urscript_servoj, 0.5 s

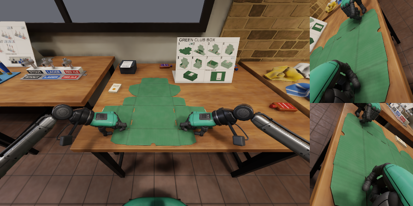R joints 24 62 -24 120 88 -59 -41, 429 -165 -1, 4 13 -99, 31 94 13, 18, tips 16 23 107, 17 70 108, 6 43 75, -10 40 66, -21 39 60. L joints 17 52 -12 119 83 -70 -44, 430 178 -1, 4 -12 -99, -29 95 -12, 17, tips 17 -24 106, 17 -69 108, 6 -44 75, -10 -40 66, -22 -39 60. Torso joints 173. Base. Head 0 32. Camera 182 0 439, 71 0 -70, 0 -100 0
servoj([0.4258, 1.0767, -0.4228, 2.0957, 1.5419, -1.0322, -0.7094]) # right
rq_move(206) # right
set_thumb([0.016, 0.023, 0.107]) # right
set_index([0.017, 0.070, 0.108]) # right
set_middle([0.006, 0.043, 0.075]) # right
set_ring([-0.010, 0.040, 0.066]) # right
set_little([-0.021, 0.039, 0.060]) # right
servoj([0.2961, 0.9053, -0.2053, 2.0804, 1.4527, -1.2244, -0.7710]) # left
rq_move(209) # left
set_thumb([0.017, -0.024, 0.106]) # left
set_index([0.017, -0.069, 0.108]) # left
set_middle([0.006, -0.044, 0.075]) # left
set_ring([-0.010, -0.040, 0.066]) # left
set_little([-0.022, -0.039, 0.060]) # left
set_torso([0.173])
set_base([0.000, 0.000, 0.0000])
set_head([-0.0014, 0.5638])

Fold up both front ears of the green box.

servoj([0.4864, 1.0706, -0.4196, 2.1510, 1.5238, -1.0718, -0.5993]) # right
rq_move(241) # right
set_thumb([0.018, 0.026, 0.106]) # right
set_little([-0.021, 0.038, 0.059]) # right
servoj([0.3790, 0.8995, -0.2271, 2.1176, 1.4531, -1.2728, -0.6880]) # left
rq_move(240) # left
set_thumb([0.018, -0.026, 0.106]) # left
set_middle([0.006, -0.043, 0.075]) # left
set_little([-0.021, -0.039, 0.060]) # left
set_base([0.000, 0.000, -0.0002])
